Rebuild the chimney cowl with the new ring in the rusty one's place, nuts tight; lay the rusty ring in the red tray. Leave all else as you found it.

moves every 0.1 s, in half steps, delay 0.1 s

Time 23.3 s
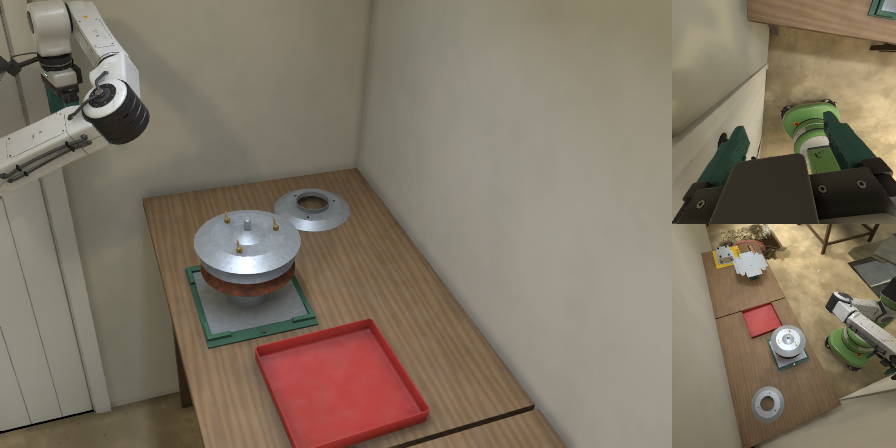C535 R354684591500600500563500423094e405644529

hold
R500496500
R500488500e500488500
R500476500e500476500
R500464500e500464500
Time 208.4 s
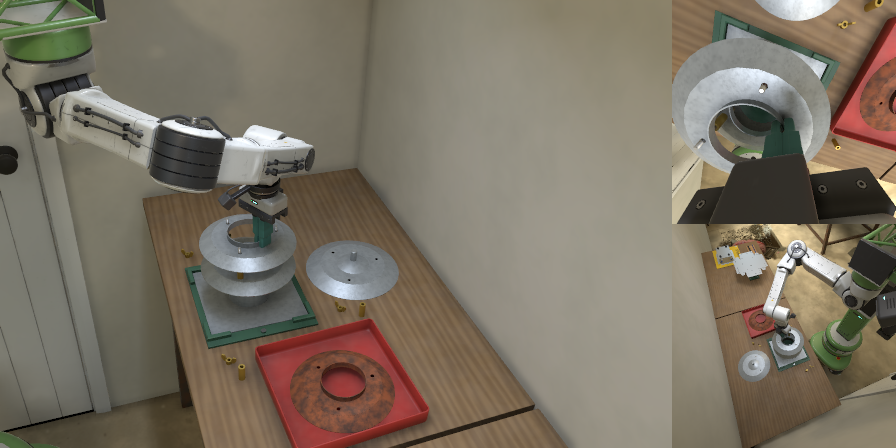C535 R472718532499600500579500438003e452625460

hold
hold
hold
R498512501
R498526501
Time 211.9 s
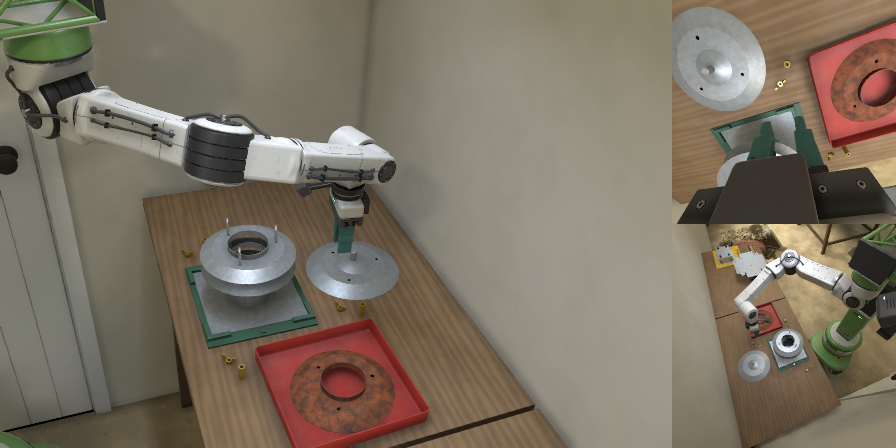C535 R516716529499600500520500402027e462630473

R541564498499534498500
R535572498499534498500
R529578498499534498500
R520586498499534498500
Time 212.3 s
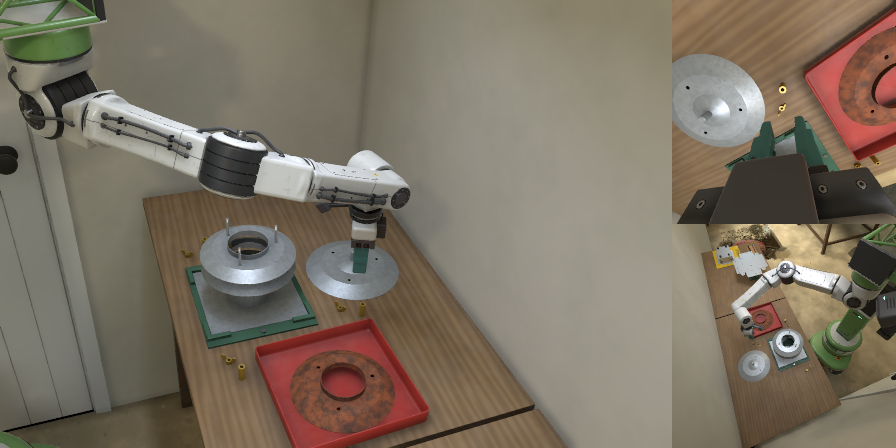C535 R525730528499600500494500400027e466641480

R515586500500532500500
R508572500502524499500
R502550499501516498500
R500526500499508498500
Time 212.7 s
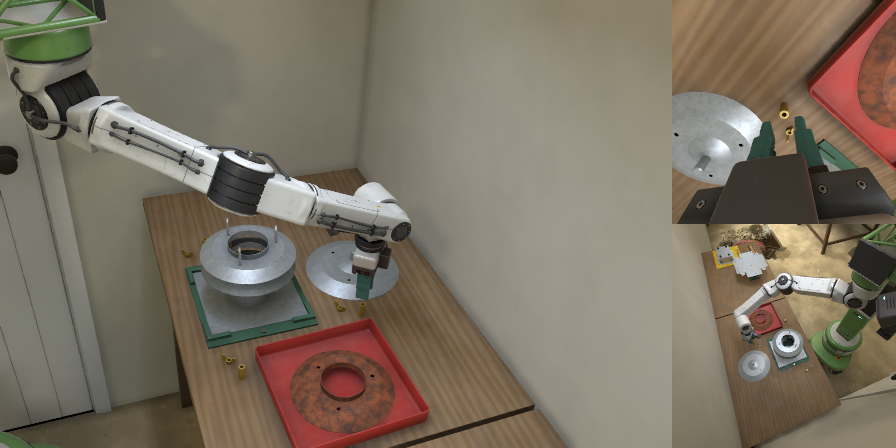C535 R529747528499600500472500404027e467653486

R500508500
hold
hold
hold
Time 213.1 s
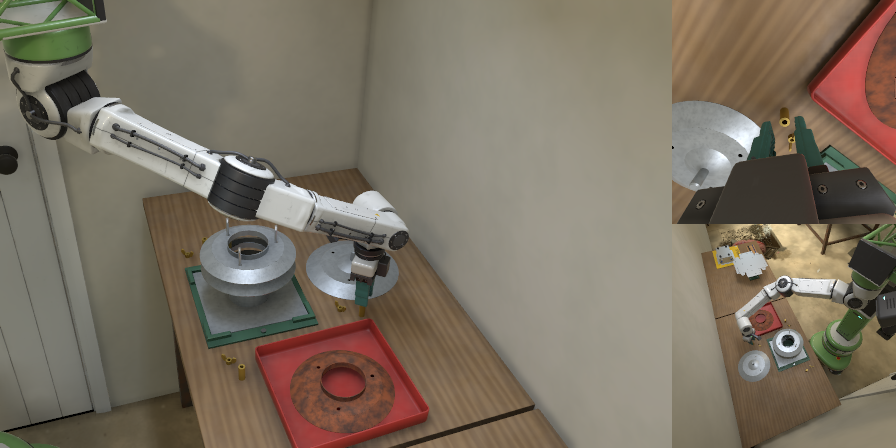C535 R529751528500600500468500405027e467655487

hold
R500516500
R500534500
R498540501
R500534500
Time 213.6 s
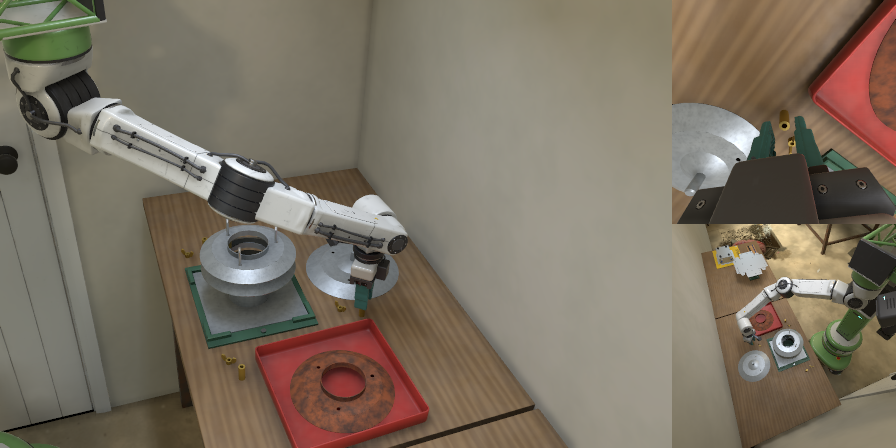C535 R529754528500600500468500405027e467658489

R500520500
hold
hold
R500500500500500500482
hold
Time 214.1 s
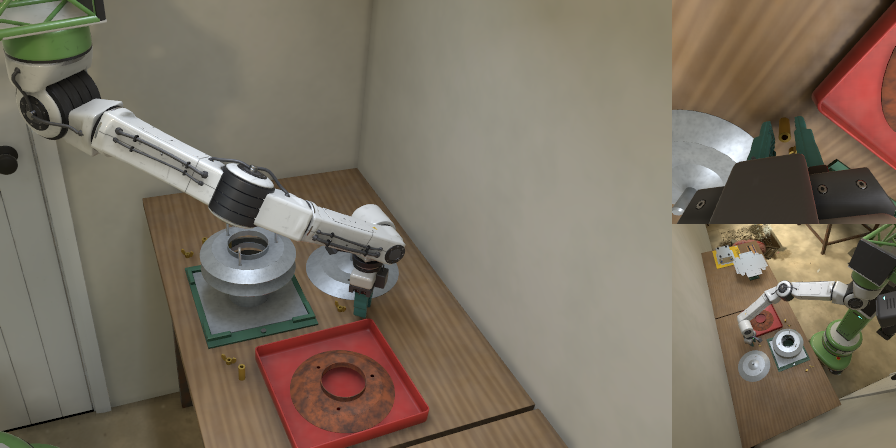C535 R529759528500600500468500405027e467661490

hold
hold
hold
hold
